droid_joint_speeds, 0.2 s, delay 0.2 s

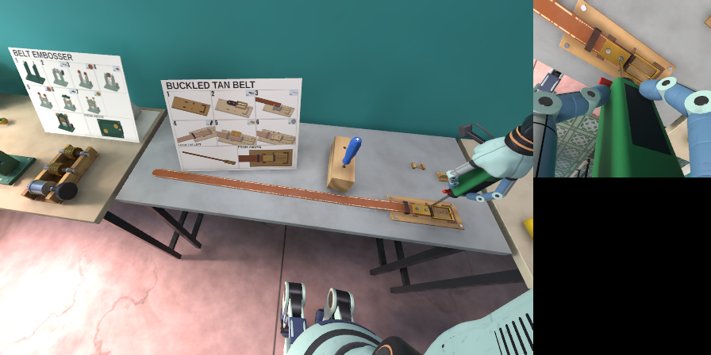R joints 31 11 100 4 60 53, 383 -241 162, -2 -3 -100, 7 -100 3, 36, tips 0 -20 144, 24 13 146, -27 11 145. Torso joints 171. Base. Head 9 57. Camera 49 220 607, 53 8 -84, 15 -99 0

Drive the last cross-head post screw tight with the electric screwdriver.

[-0.09, -0.07, 0.03, -0.05, 0.04, 0.11, 0.85, 0.000, -0.004, 0.005, 0.000, 0.000, 0.000, 0.005, 0.006, 0.000, 0.000, 0.000, 0.000, 0.00, 0.00, 0.00]
